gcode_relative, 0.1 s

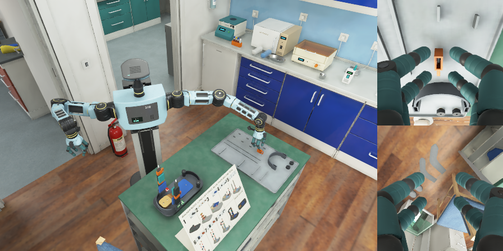R 252 -400 234, 0 0 -100, 26 97 0, 37, tips 19 -27 132, 19 27 131, -19 27 131, -19 -27 131. L 348 738 61, 12 7 -99, -50 86 0, 22, tips 19 19 132, 19 -19 131, -19 -19 131, -19 19 131. Base. Camera 1357 -39 1314, -72 20 -67, 27 96 -1

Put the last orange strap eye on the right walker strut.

T1 G91 G1 X0.0 Y0.0 Z0.0 A0.0 B0.0 C0.0 S37.2
T2 G91 G1 X0.3 Y-1.2 Z-0.1 A0.0 B0.0 C0.0 S22.3
